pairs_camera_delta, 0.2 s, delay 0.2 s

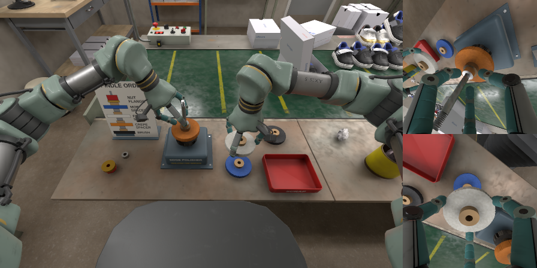R 125 24 567, 0 64 77, -100 1 -1, 91, tips 0 -56 147, 46 26 146, -45 25 147. L -69 -50 578, 45 57 69, -89 29 35, 37, tips 0 27 147, 23 -14 146, -23 -13 146. Base. Head 0 50. Camera 1383, 0 -64 -77

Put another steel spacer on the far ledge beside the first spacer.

R: position x=+14 y=+61 z=+60 rotation rx=+0.0 ry=+0.0 rz=-0.1 grip=-15 thumb thumb_x=+0 thumb_y=+12 thumb_z=-1 index index_x=-22 index_y=-10 index_z=-3 middle middle_x=+22 middle_y=-10 middle_z=-3 | L: position x=+10 y=+13 z=+15 rotation rx=+0.1 ry=+0.1 rz=-0.1 grip=+1 index index_x=+0 index_y=+0 index_z=+0 middle middle_x=+0 middle_y=+0 middle_z=+0 | base forward=+0 left=+0 turn_left=+0.0 | head pan=+0.0 tilt=-0.1
